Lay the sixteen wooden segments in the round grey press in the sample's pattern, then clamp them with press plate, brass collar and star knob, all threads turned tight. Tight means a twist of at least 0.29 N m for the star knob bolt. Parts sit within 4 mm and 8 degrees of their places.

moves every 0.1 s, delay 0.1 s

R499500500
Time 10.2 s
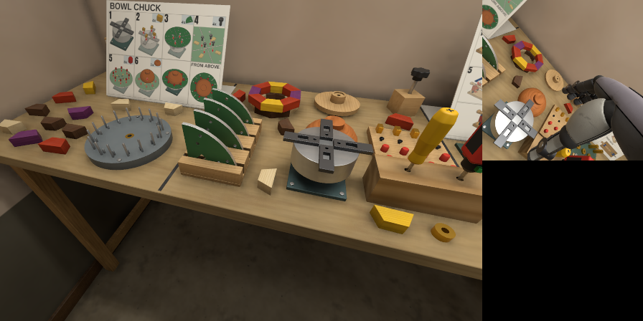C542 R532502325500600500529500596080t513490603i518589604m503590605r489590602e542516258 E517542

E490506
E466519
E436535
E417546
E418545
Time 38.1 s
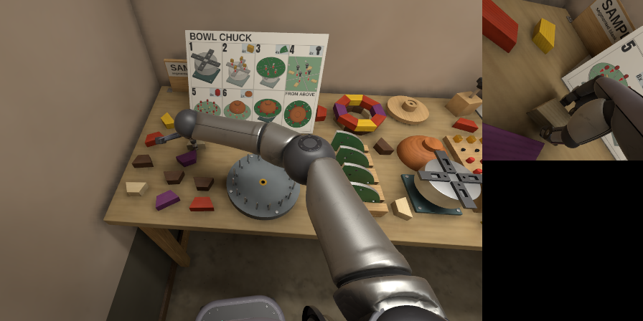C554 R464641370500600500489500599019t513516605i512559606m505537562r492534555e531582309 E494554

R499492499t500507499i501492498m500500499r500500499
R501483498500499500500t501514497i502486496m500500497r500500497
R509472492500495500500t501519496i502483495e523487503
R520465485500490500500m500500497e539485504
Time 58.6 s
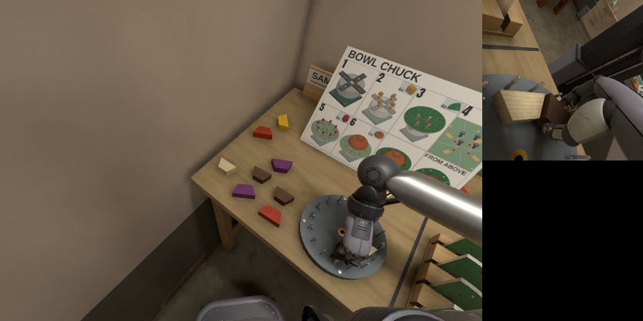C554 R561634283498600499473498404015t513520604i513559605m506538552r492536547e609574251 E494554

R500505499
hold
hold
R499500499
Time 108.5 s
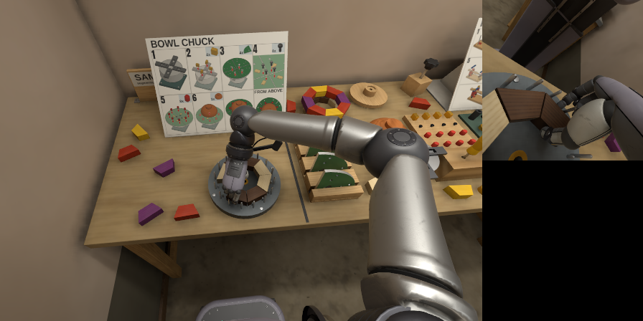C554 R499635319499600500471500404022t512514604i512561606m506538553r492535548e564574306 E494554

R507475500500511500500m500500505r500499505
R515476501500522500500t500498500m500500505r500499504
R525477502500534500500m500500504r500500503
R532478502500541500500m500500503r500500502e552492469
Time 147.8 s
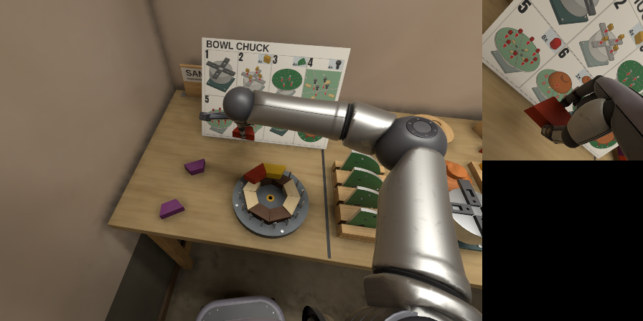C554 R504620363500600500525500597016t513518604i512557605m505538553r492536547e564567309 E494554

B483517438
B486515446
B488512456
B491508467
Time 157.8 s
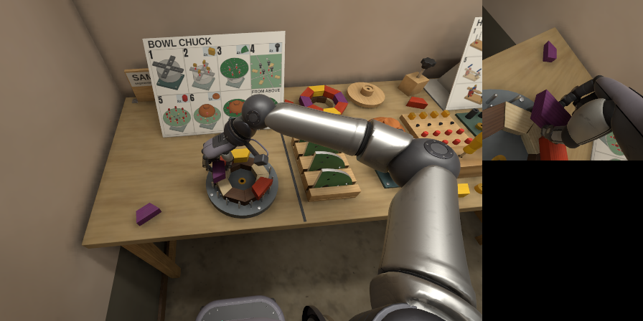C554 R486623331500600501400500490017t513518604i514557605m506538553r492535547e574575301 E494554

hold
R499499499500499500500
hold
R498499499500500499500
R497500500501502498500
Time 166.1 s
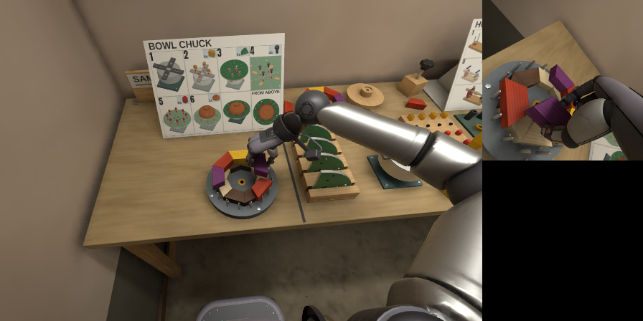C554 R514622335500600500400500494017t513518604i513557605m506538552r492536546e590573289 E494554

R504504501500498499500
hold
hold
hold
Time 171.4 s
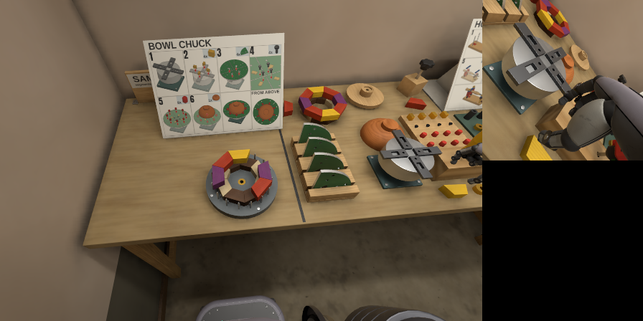C554 R643620328498600504480496598029t512510604i513568605m506537562r492534555e610573241 E494554

R535534498501513499500
R516532499
R506527500
R500519500
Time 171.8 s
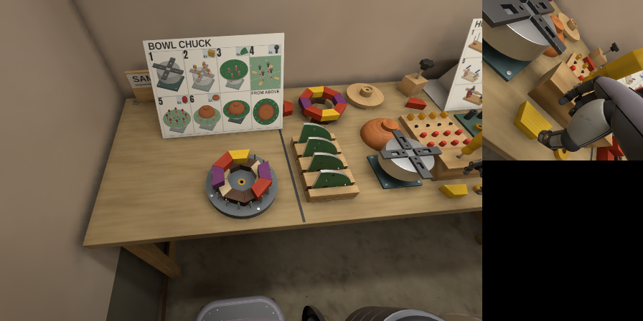C554 R655631327499600505495495600029t512510604i513568605m506537562r492534555e609574248 E494554

R499513500501500499500
hold
hold
hold
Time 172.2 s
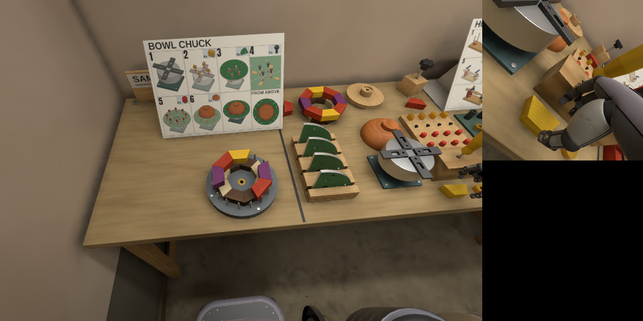C554 R655636327500600506495494600029t512510604i513568605m506537562r492534555e609574250 E494554

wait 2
R498504500
R497508499500501501500
R497513499
R497514499
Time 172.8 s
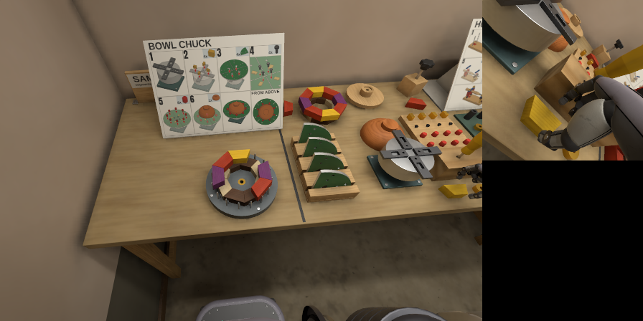C554 R655637327500600506495494600029t512510604i513568605m506537562r492534555e609574250 E494554

R498515500
R499513500
R499510500
R498506500
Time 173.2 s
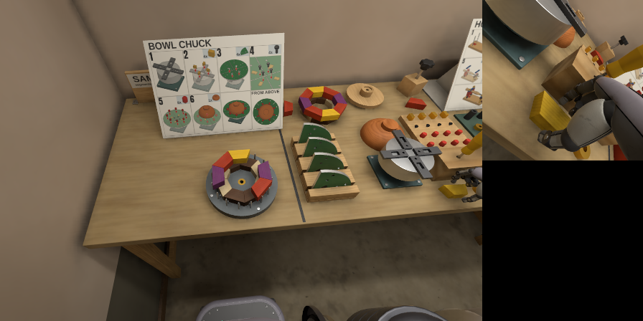C554 R655642327499600506496494600029t512510604i513568605m506537562r492534555e609575252 E494554

hold
hold
hold
R499499499500499499500t500505500i499496500
Rt500506500i499495500
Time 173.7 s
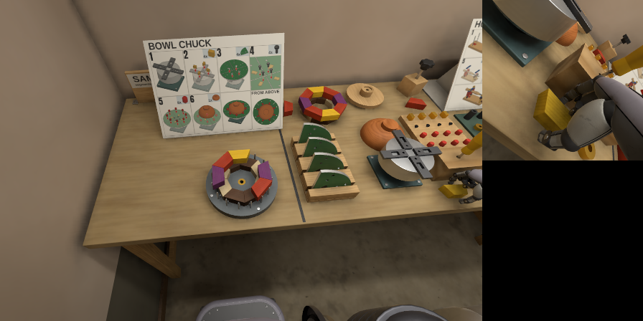C554 R655644327499600506496494600029t512510604i513568605m506537562r492534555e609575253 E494554

Ri500495500
Rt500504500i500495500
Rt500504500i500495500
Ri500496500
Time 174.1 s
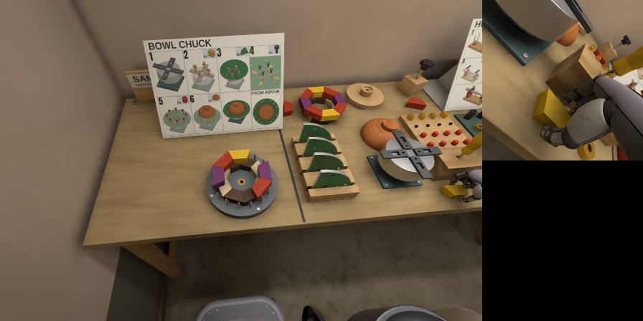C554 R655644327500600506495494600021t512516604i512562605m506537562r492534555e609575253 E494554

Rt500504500i500498500
R499497500i501496499
R499486500t501510498i502490498m500500498r500500498
R497473500500499500500t501516496i502484496m500500497
R488461499500493500500i502484496r500500498
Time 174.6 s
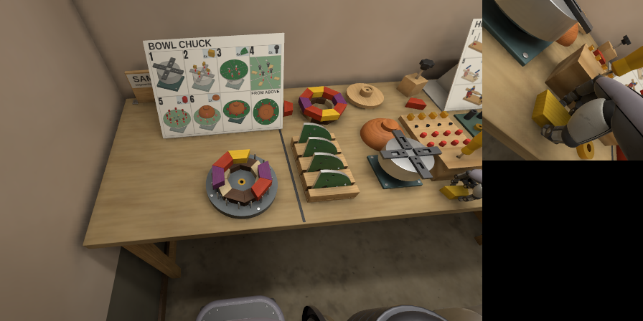C554 R655643327500600506495494600017t513518605i513559605m506537562r492534555e609575253 E494554

R477454498500485500500t502517495i502483495m500500497r500500498
R465447498500477500500r500500498
R456443497500471500500t502517496m500500497r500500498
R447447497500465500500r500500498
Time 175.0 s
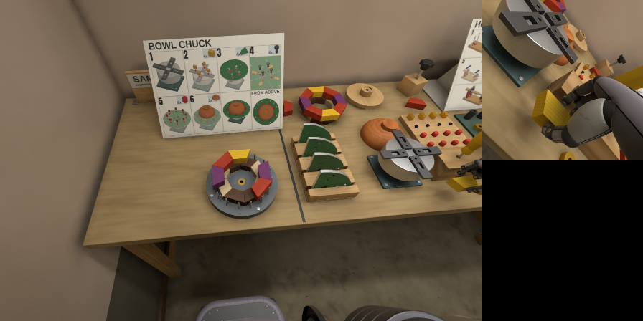C554 R649629327499600506481494598015t513519604i513558605m506537558r492534552e610574246 E494554

R439455496499461500500
R431468496499458500500m500500498r500500498
R424479497499456500500
R421486496500454501500
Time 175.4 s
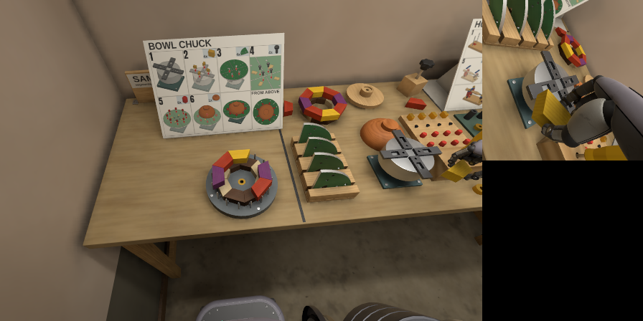C554 R630613325498600505442495582015t513519604i513558605m506537556r492534550e610574242 E494554

R419489496500453501500m500501498r500501498
R419490496499453501500
R419491496499453501500
R419491497499453501500
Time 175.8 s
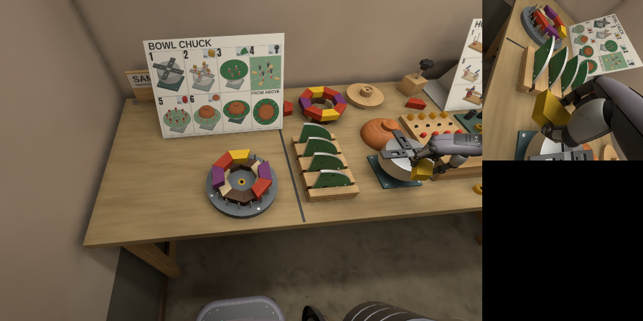C554 R604609324496600503409495541016t513519604i513558605m506537553r492535548e610573245 E494554

R418492496499453501500r500501500
R418492496499453501500
R419493495499453501500e488492547
R420495496499454501500e483493553
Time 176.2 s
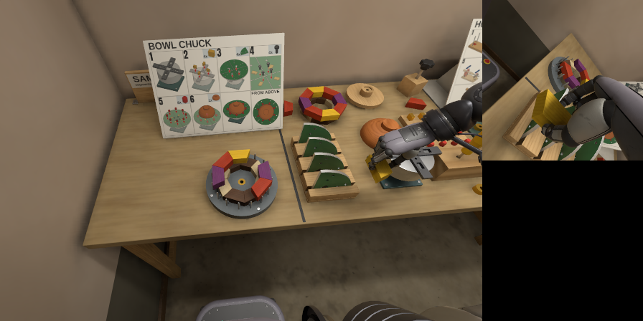C554 R577606322496600499401496487016t513519604i513558605m506538553r492536547e608570256 E494554

R420498495499454501500e477494556
R421505496499455501500e470494559
R421512495500455501500e464497559
R423520495500456501500e455502561
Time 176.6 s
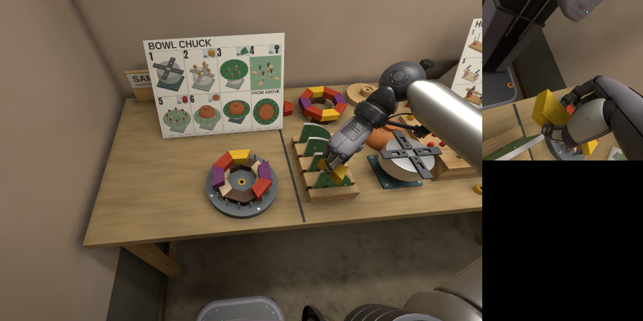C554 R550605321496600496422495437016t513519604i513558605m506538553r492536547e601568274 E494554

R424525495500456501500
R425529495500456500500
R427530495500457500500
R436528495500463500500
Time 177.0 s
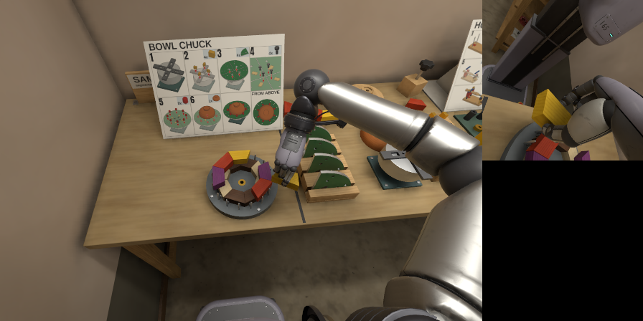C554 R525614319498600494464494407016t513519604i513558605m506538553r492536547e584569295 E494554

R448524495500469501500
R464519497501478501500
R476514497501485501500e471500511
R487509498
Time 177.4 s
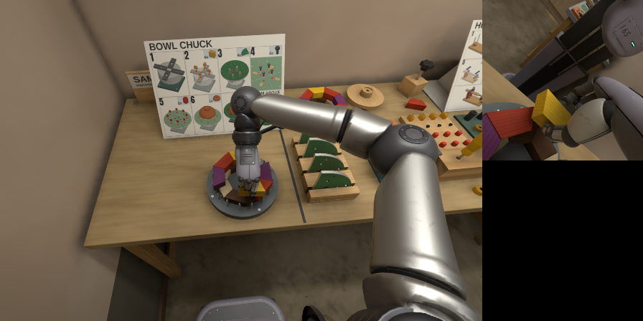C554 R506623318501600493503493400016t513519604i513558605m506538553r492536547e564572306 E494554

R494504499500497500500
hold
hold
hold
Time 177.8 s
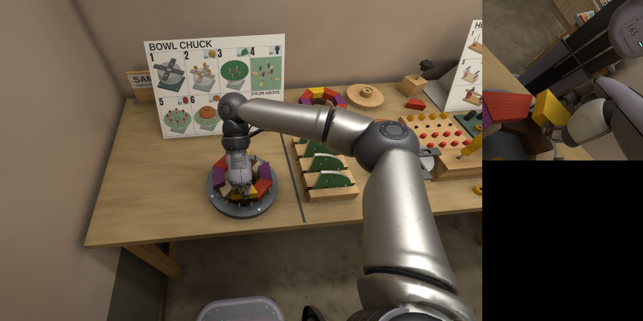C554 R503626317501600494510494401016t513519604i513558605m506538553r492536547e559572307 E494554

R500504499502500500500
R500510498
R500514498502500501500
R500514499
R500512499501500500500
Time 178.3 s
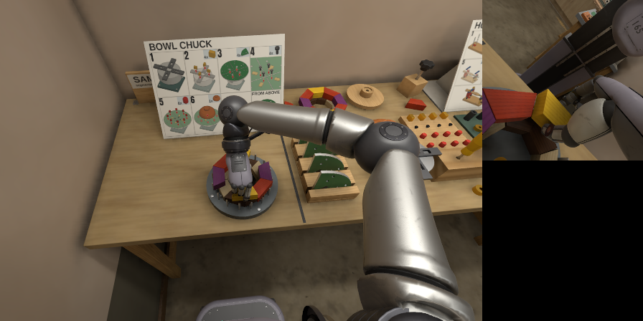C554 R503628317500600495510495401016t513519604i513558605m506538553r492536547e560572307 E494554

R500510499
R500507498
R500505498
hold
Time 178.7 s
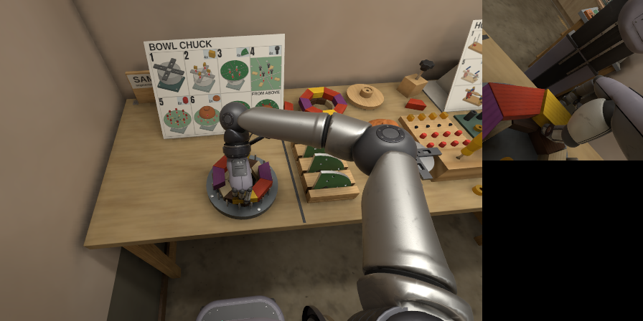C554 R503632317500600496510496401016t513519604i513558605m506538553r492536547e560574307 E494554

hold
hold
Rt501513497i501488497
R499498499t500504499i500496499
R499497499t500499500i500501500
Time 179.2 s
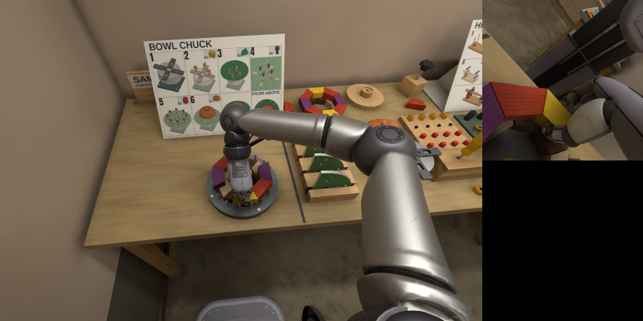C554 R503633317500600496510496401016t513519604i512558605m506538553r492536547e560574307 E494554

R499495499t500498500i500502500
R499487499t500497500i500503500
R500477499t500496500i500504500
R500462499t500493500i500507500m500499504r500499504
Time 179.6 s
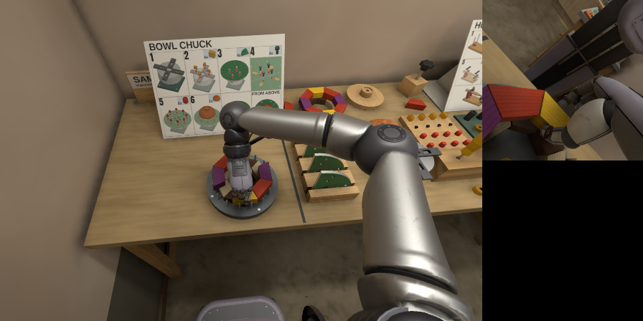C554 R503630317500600496510496401021t513516604i512561605m506538553r492536547e560573307 E494554

R499452499t500495500m500499506
R499451499m500499506r500499505e502471497
R499458499m499500505r500499504e500474497
R499473499r500499504
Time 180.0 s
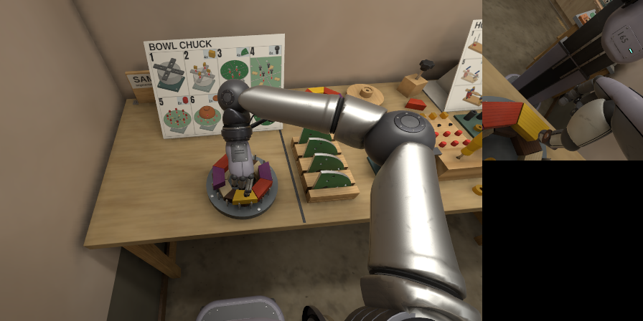C554 R503615317500600496510496401028t512511605i512568605m506536559r492535552e561566307 E494554

Rm500500502
hold
Rm500500501
hold
hold
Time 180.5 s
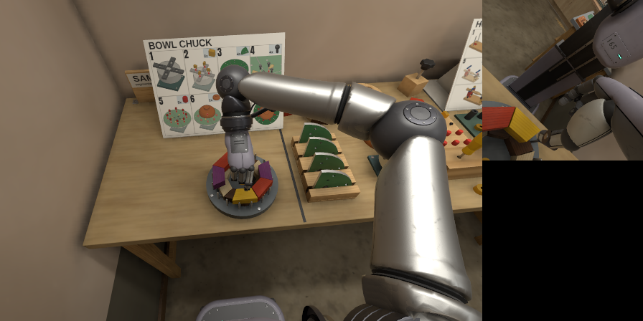C554 R503610317500600496510496401029t513511604i512568605m505536562r492534555e561561306 E494554

B503495500
B510486500
B517475500
B524465500
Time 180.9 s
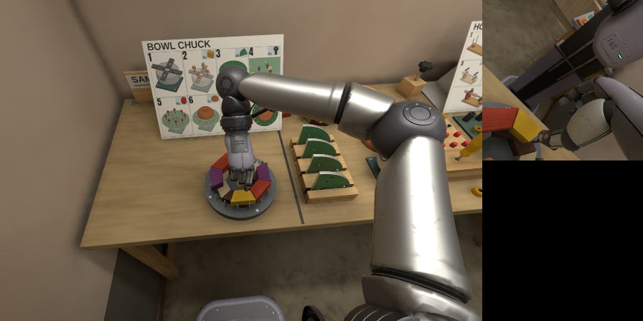C554 R504610318501600496510496401029t513511604i512568605m505536562r492534555e561561307 E494554

B529457500
B534451501
B536447501
B538444501
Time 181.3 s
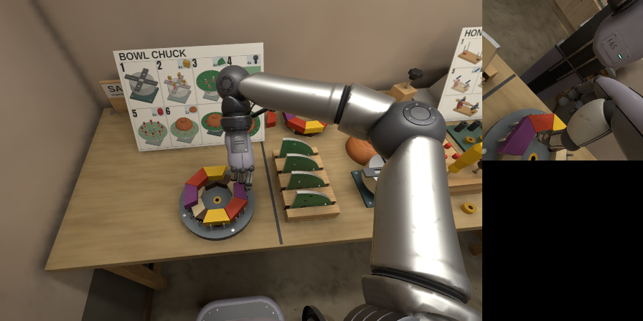C554 R503610317500600496510496401029t513511604i512568605m505536562r492534555e559561304 E494554

B539443500
B538445500
B535450501
B530456501
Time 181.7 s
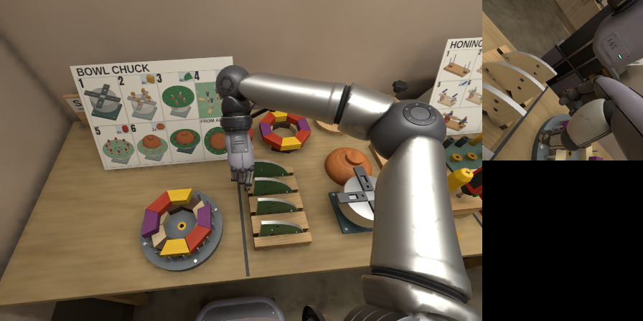C555 R503610317500600496510496401029t513511604i512568605m505536562r492534555e558561304 E494554

B525463500
B519471500
B512482500
B505492500
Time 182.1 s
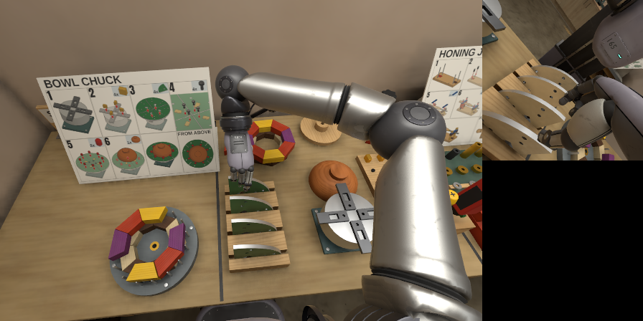C555 R503610317500600496510496401029t513511604i512568605m505536562r492534555e559561305 E494554

hold
hold
R500499499
hold
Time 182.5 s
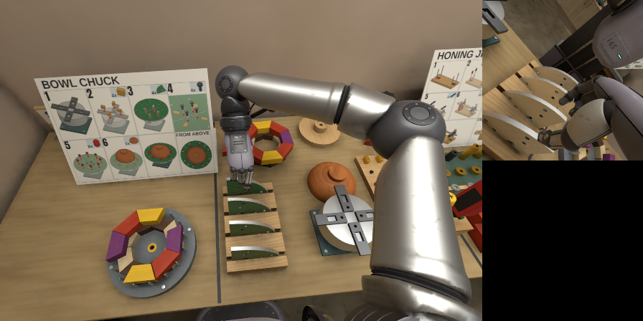C554 R503610317501600496510496401029t513511604i512568605m505536562r492534555e561561307 E494554

hold
hold
hold
R498497507500511500500
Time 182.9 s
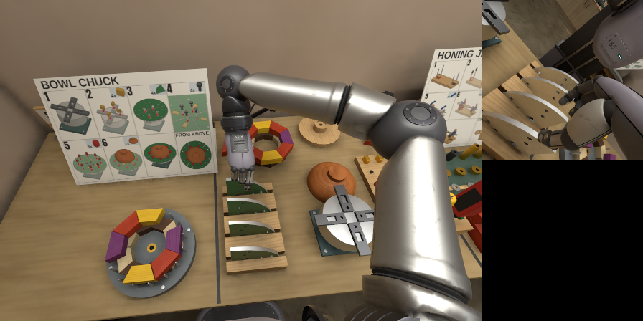C554 R503610317500600496510496401029t513511604i512568605m505536562r492534555e561561306 E494554

R497495517501522500500
R496496527501534500500
R496498533501541500500
R495502536501545500500
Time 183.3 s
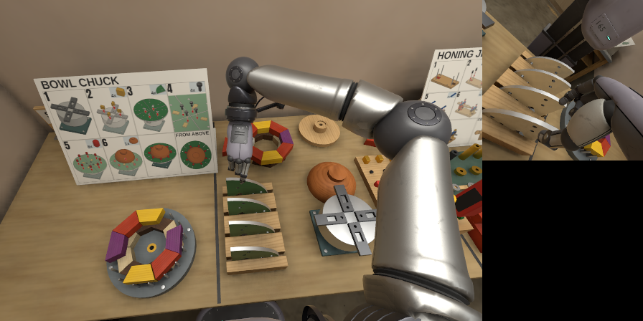C554 R502609323500600497484497401029t513511604i512568605m505536562r492534555e562560306 E494554

R495504537501546500500e511507497
R495509536501546500500
R495512536501546500500
R495515536501546499500
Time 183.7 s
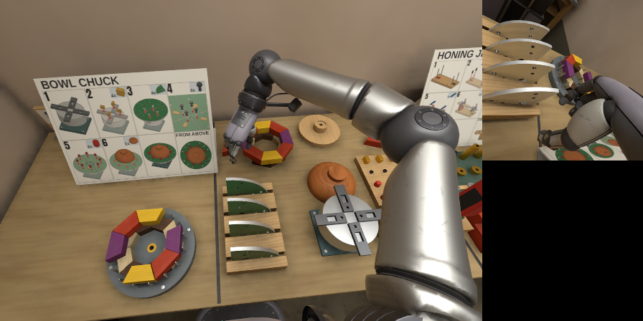C554 R501611336498600498435497424029t513510604i512568605m505536562r492534555e565562305 E494554

R495516536501546499500
R494517536501546499500
R494518535502546499500
R495521533502544499500
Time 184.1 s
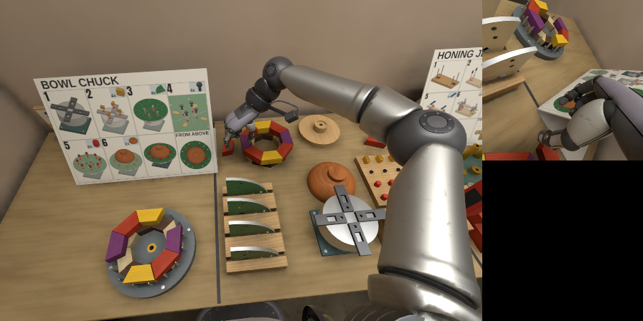C554 R499617349499600499405499468029t513510604i512568605m505536562r492534555e568563304 E494554

R494522530501539499500e500502500
R491521528501527499500
R486520526
R482520524
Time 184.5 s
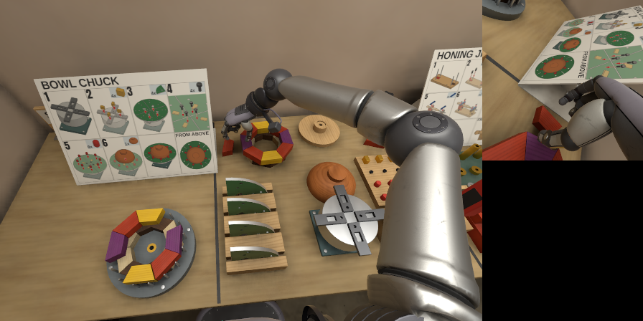C554 R497624359500600499401500510029t513510604i512568605m505536562r492534555e567564304 E494554

R481520521
R482520516
R485518511
R489516505
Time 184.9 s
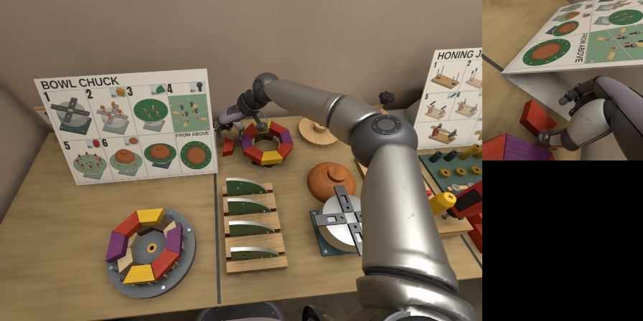C554 R491631367500600500401500512029t513510604i512568605m505536562r492534555e557569308 E494554

R493512501
hold
R499503499
hold
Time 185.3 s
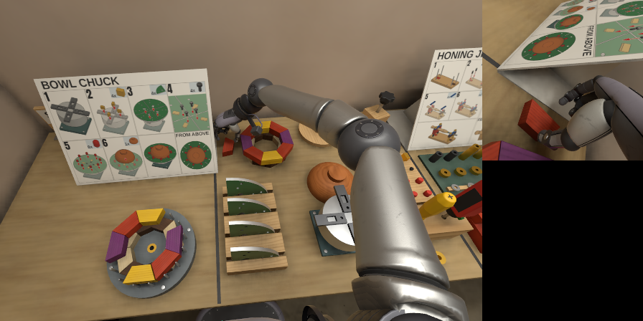C554 R489635368500600500401500512029t513510604i512568605m505536562r492534555e553572309 E494554

hold
hold
R500503499
R500507499500499501500
R500512499
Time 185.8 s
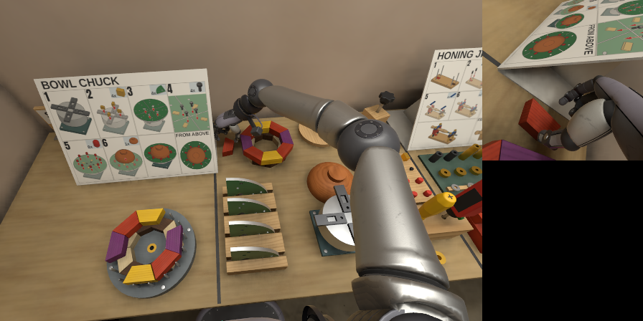C554 R489636368500600500401500511029t513510604i512568605m505536562r492534555e553573309 E494554

R500515499
R499515499
R499513499
R499510499
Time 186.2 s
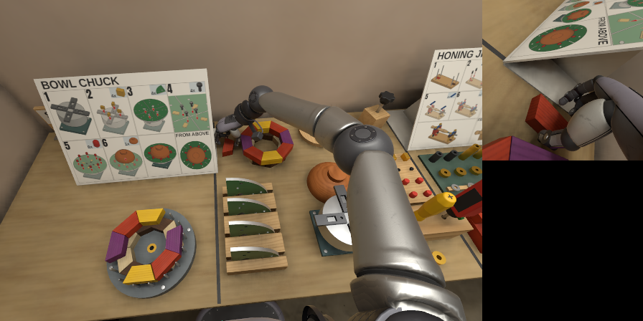C554 R489641368499600500401499511029t513510604i512568605m505536562r492534555e552576309 E494554

R500506499
R500503499
hold
hold
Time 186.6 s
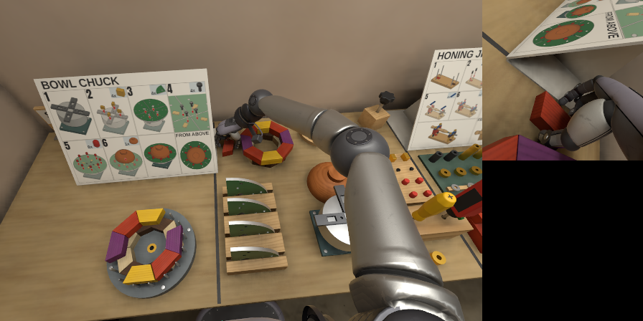C554 R490644368499600500401499511029t513510604i512568605m505536562r492534555e552577309 E494554

R499499499
hold
Rt500504500i500496500
R499499499500500499500t500505500i500495500
Rt500505500
Rt500504500i500496500
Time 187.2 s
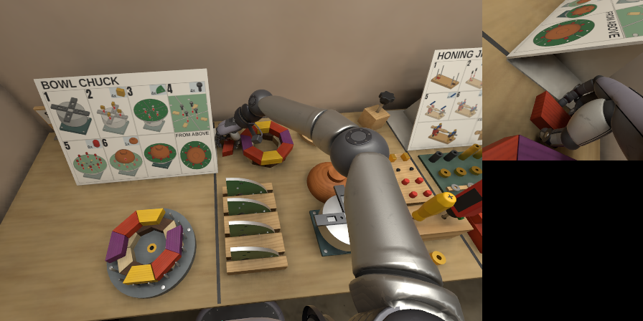C554 R490644368500600500401500511024t513514605i512564605m505536562r492534555e551577309 E494554

Rt500504500i500496500
Rt500504500i500496500
Rt500504500i500496500
Rt500499500i500496500
R499498499t500504499
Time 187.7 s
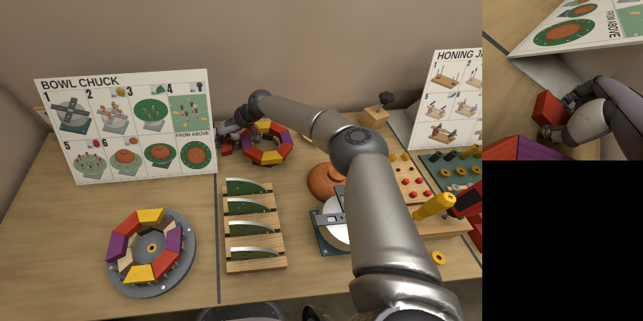C554 R490644368500600500401500511018t513518605i512560605m505536562r492534555e551577309 E494554

R499492499t501511498i502491498m500500498r500500498
R499484499t501518496i502485496m500500497
R501474499t501517496r500500497
R503468498t501518495i502483495m500500497
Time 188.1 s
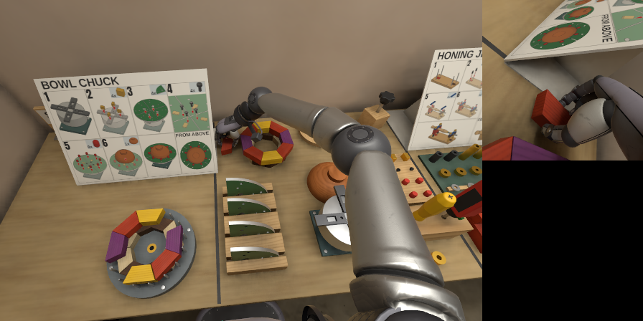C554 R489641368500600500401500511015t513519604i513559605m505536560r492534553e552576309 E494554

R510464493r500500498e520480496
R516464487m500500497r500500498e528478493
R521467477r500500498e538477488
R520471468500499500500e541477484
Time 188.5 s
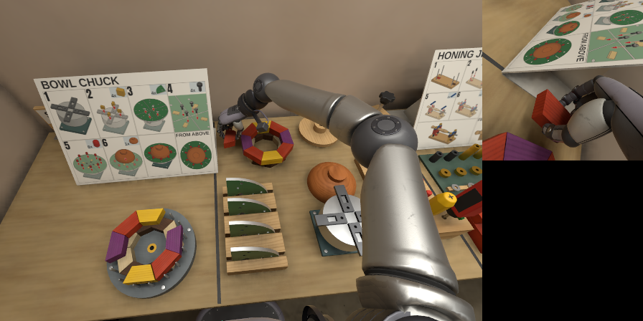C555 R493629365500600500401500511015t513520604i513559605m505537557r492534551e558569308 E494554

R508470465500496500500m500500498r500500498
R493465465500492499500
R477462462499488499500
R466465455499485499500t502517495m500501498r500501499
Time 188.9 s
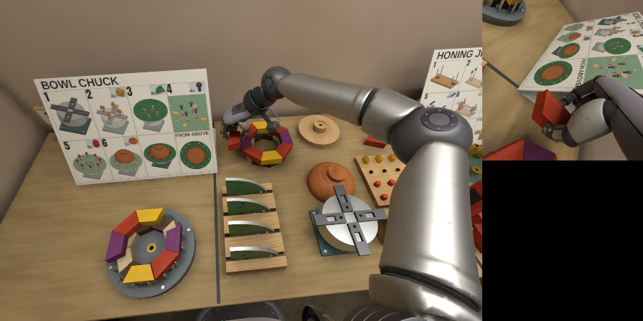C554 R495619354501600501400500505015t513520604i513559605m505537555r492534549e568561303 E494554

R460476447499482500500
R456489440500480500500
R454499437500480500500t502517496r500501499e482496506
R453504437500480500500
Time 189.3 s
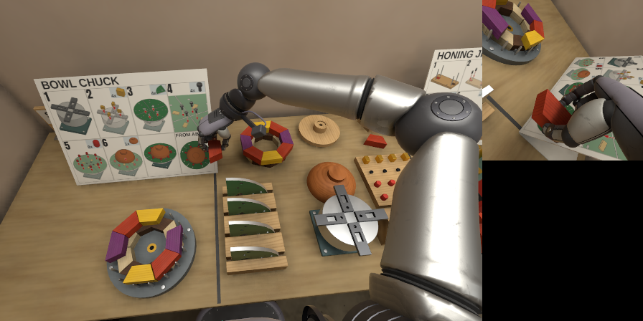C554 R482611337501600501401501485015t513520604i513559605m505538553r492535548e566555303 E494554

R453506437499480500500
R454507437499479500500
R454508437499479500500
R454509437500480500500
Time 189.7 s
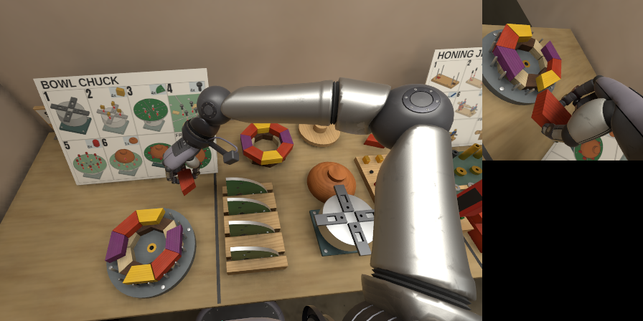C554 R467613315501600500408501461016t513520604i513559605m505538553r492536547e557553306 E494554

R454511437500480500500e454505507
R454511437500480500500
R455513437499480501500
R456514439499480500500
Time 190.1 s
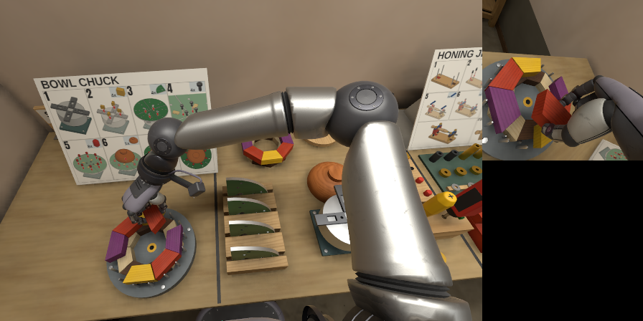C554 R451617294502600501420502441016t513520604i513559605m505538553r492536547e542554308 E494554

R461514447500483501500
R468514456500486500500
R478513469500490501500
R486511480500493500500
